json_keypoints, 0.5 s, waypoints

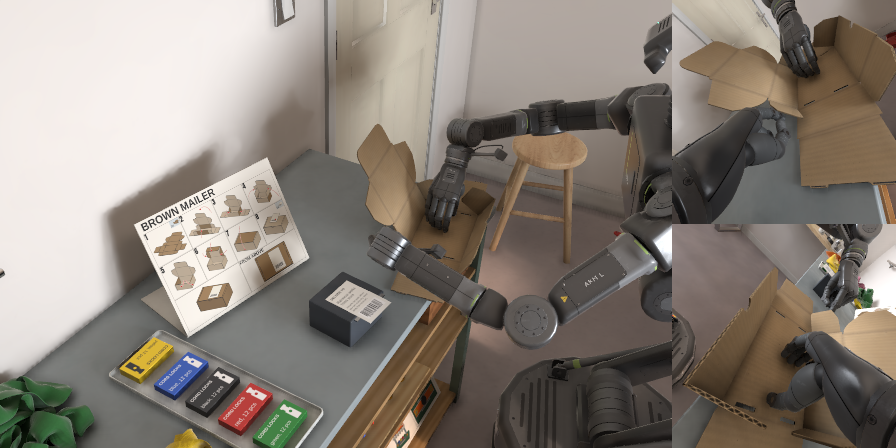R 471 -96 797, 1 0 -100, 21 98 0, 59, tips 16 10 125, 21 87 125, 4 82 125, -12 84 122, -27 85 109. L 572 147 810, 4 -21 -98, -19 96 -22, 0, tips 33 -78 95, 28 -108 122, 5 -40 64, -9 -38 59, -22 -38 55. Base. Camera 388 1369 1831, 20 -78 -59, -97 -25 0
{"right": {"points": [469.8, -95.2, 917.4, 462.5, -134.4, 797.5, 479.0, -56.8, 797.3], "thumb": [15.6, 9.8, 125.0], "index": [20.8, 86.5, 125.5], "middle": [4.1, 81.8, 125.2], "ring": [-12.2, 84.0, 122.0], "little": [-27.4, 85.2, 109.1]}, "left": {"points": [567.2, 173.0, 927.3, 570.4, 156.7, 808.0, 574.2, 137.6, 812.4], "thumb": [32.8, -77.6, 94.5], "index": [28.3, -108.4, 122.1], "middle": [5.1, -40.1, 64.3], "ring": [-9.5, -37.9, 59.0], "little": [-22.0, -37.7, 54.5]}, "base": [0.0, 0.0, 0.000]}

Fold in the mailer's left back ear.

{"right": {"points": [469.0, -96.1, 908.3, 463.0, -125.8, 788.3, 475.3, -66.9, 788.2], "thumb": [15.1, 22.2, 123.8], "index": [20.8, 77.9, 125.4], "middle": [4.1, 78.8, 125.1], "ring": [-12.3, 83.6, 122.0]}, "left": {"points": [519.0, 120.5, 953.8, 519.6, 119.1, 833.4, 527.5, 100.9, 835.3], "index": [29.2, -111.2, 121.1], "middle": [5.2, -39.9, 64.5], "ring": [-9.5, -38.0, 58.9], "little": [-22.0, -37.7, 54.4]}, "base": [0.1, 0.0, 0.000]}
